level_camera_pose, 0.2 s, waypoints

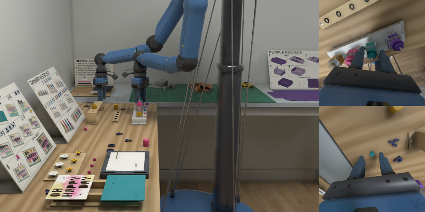R -330 490 2218, 0 100 0, -16 0 -99, 40. L -97 453 2003, 0 100 0, 52 0 85, 40. Base. Camera 536, 0 23 97, 100 -1 0
R417623805500600500484500401040 L476613751500600500552500585040 B500500500

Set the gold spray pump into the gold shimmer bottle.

L475611750500600500547500588040
